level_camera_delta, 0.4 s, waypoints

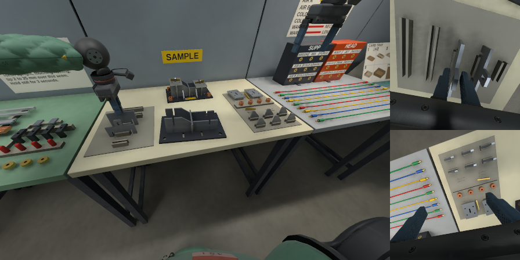R 436 100 575, 0 100 0, -99 0 -15, 110. L -319 304 460, 0 100 0, 22 0 -97, 20. Camera 390, 0 67 74, 100 0 0

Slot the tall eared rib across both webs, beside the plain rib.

R500500499500500500500 L501511500500500500500
